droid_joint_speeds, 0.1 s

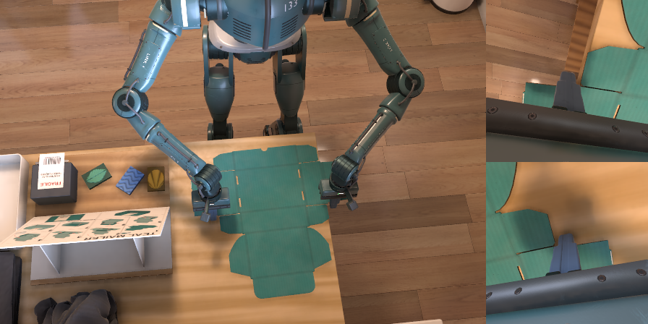R joints 58 34 -80 81 53 -66 50, 547 -182 774, 28 2 -96, 3 -100 -1, 0. L joints 57 36 -80 81 56 -67 49, 535 202 767, 23 -1 -97, 0 -100 1, 0. Torso joints 412. Base. Camera 965 -156 2323, -36 5 -93, 8 100 2

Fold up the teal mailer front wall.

[-0.17, 0.30, -0.02, 0.68, -0.04, -0.20, 0.27, 1.00, -0.19, 0.36, -0.01, 0.75, -0.08, -0.17, 0.36, 1.00, 0.000, 0.000, 0.000, 0.00]
